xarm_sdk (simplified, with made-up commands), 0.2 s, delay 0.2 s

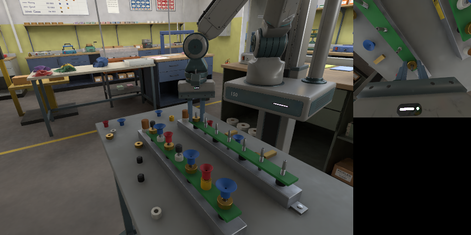R 466 -8 69, 0 0 -100, 76 -65 0, 25. Base. Camera 887 412 326, -58 -72 -40, -77 64 -4
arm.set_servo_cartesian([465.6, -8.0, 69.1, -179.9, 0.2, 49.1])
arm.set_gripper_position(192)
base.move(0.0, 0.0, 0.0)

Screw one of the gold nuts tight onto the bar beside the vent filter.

arm.set_servo_cartesian([463.9, -11.5, 68.0, -180.2, 0.5, 31.8])
arm.set_gripper_position(157)
